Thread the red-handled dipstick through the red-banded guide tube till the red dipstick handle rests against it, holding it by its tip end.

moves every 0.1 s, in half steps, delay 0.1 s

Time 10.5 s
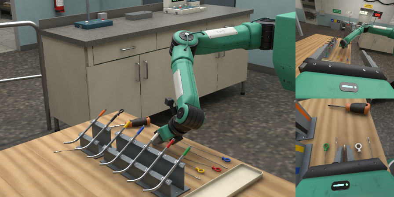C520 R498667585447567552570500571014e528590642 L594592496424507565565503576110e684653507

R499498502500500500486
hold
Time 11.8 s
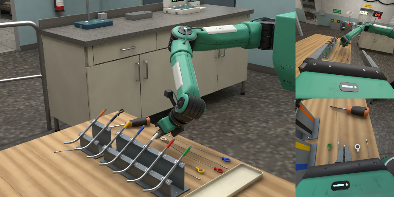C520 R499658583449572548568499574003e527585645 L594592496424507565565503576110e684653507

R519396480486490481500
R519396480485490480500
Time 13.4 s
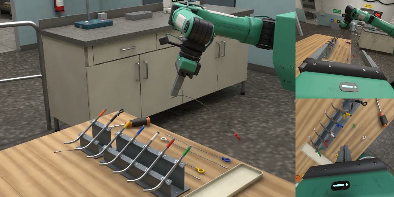C520 R514612557466594499494499600003e528564651 L594592496424507565565503576110e684653507

R516498468499462497500
R516500468499462497500
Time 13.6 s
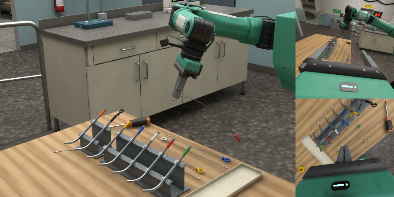C520 R515612553467594494479499598003e528565650 L594592496424507565565503576110e684653507

R513504469499462497500
R512510468501464498500
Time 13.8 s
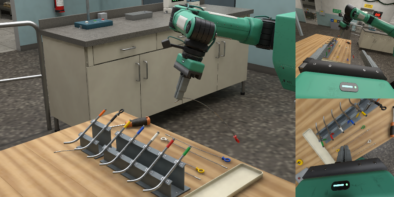C520 R517612549469595490465499594003e528566648 L594592496424507565565503576110e684653507

R512518468501466498500
R507536468498470499500
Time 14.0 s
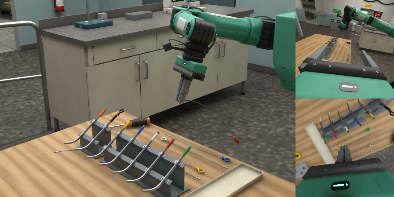C520 R518613546472595486453499588003e528567647 L594592496424507565565503576110e684653507

R499552471498476499500
R493564475500482500500
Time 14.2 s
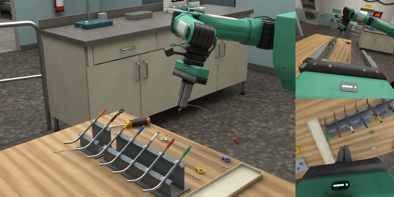C520 R519617542474595483443500582003e529570645 L594592496424507565565503576110e684653507

R492566477500486500500
R495554482498490499500
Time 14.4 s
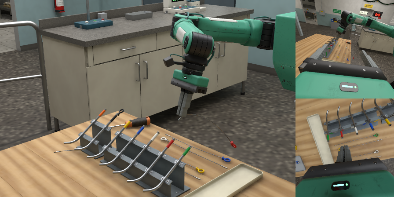C520 R518624539476595481437499578003e529574643 L594592496424508565565503576110e684653507

R496538489498494499500
R498520495500496500500
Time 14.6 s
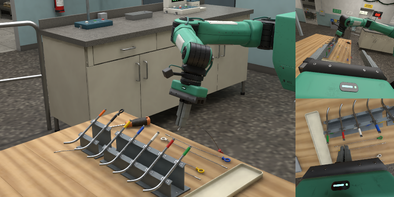C520 R517630536477595480434500575003e529577641 L593592496424507565565503576110e684653507

R500506500
hold
